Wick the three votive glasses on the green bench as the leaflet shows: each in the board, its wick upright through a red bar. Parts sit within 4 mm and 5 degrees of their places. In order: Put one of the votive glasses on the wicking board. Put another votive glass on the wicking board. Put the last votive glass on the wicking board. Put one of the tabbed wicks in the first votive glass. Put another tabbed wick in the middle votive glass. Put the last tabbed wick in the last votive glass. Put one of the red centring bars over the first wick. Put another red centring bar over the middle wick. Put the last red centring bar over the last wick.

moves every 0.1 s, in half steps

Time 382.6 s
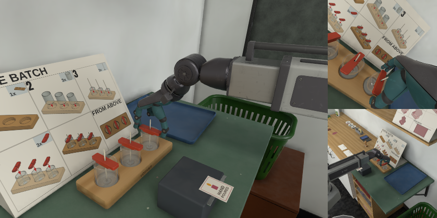C526 R495588395500600500417500555081t515499622i524595622m506595623r492530572l482531564e542537369

R499484502r500501507l500500506
R499468502l500500504
R499452502l500501505
R508440499
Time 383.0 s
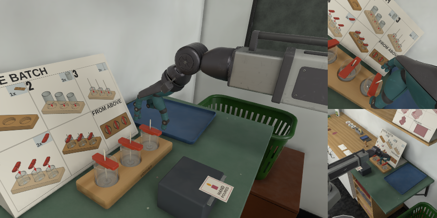C526 R496580395500600500417500555081t515499622i524595622m506595623r492531578l482531569e542531370

R525434494
R542432491l500501501
R556432489
R561434489
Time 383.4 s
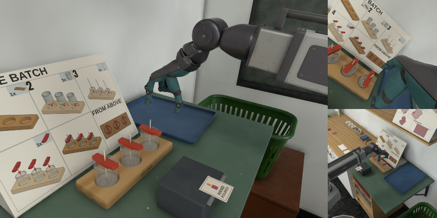C526 R506565393500600500417500555081t515499622i524595622m506595623r492531578l482532570e550520367

R558440489
R546454492
R529470494
R515484496
